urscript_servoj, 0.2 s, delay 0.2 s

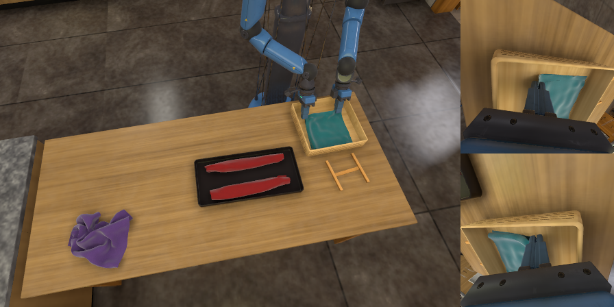R joints -46 -13 95 -18 -65 -42, 356 -23 38, 41 2 -91, -91 -4 -41, 2. L joints -22 -24 103 -11 -58 -62, 348 148 37, 41 2 -91, 91 4 41, 3. Torso joints 839. Base. Camera 1030 -471 1121, -44 5 -90, 15 99 -2
servoj([-0.7963, -0.2287, 1.6631, -0.3148, -1.1359, -0.7294]) # right
rq_move(250) # right
servoj([-0.3793, -0.4195, 1.8017, -0.1971, -1.0056, -1.0782]) # left
rq_move(247) # left
set_torso([0.839])
set_base([0.000, 0.000, 0.0000])

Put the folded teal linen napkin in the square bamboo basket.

servoj([-0.8112, -0.2370, 1.6518, -0.3154, -1.1240, -0.7087]) # right
rq_move(255) # right
servoj([-0.3967, -0.4324, 1.7897, -0.2075, -0.9847, -1.0510]) # left
rq_move(255) # left
